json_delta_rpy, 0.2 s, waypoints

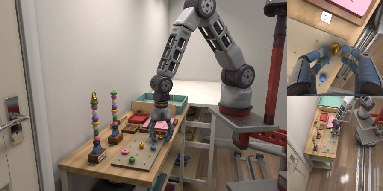R 729 170 806, 0 0 -100, -100 1 0, 34, tips 18 -25 146, 18 25 146, -18 25 147, -18 -25 147. Base. Camera 899 1130 1243, -9 -97 -24, -100 10 -1

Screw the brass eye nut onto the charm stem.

{"arm": {"position": {"x": 0.0, "y": 0.0, "z": -0.1}, "rotation": {"roll": 0.0, "pitch": -0.1, "yaw": 0.0}, "grip": 0.24, "thumb": {"thumb_x": 0.0, "thumb_y": 3.0, "thumb_z": 0.0}, "index": {"index_x": 0.0, "index_y": -2.9, "index_z": 0.8}, "middle": {"middle_x": 0.0, "middle_y": -4.0, "middle_z": 0.0}, "ring": {"ring_x": 0.0, "ring_y": 3.0, "ring_z": -0.2}}, "base": {"forward": 0.1, "left": 0.1, "turn_left": 0.0}}
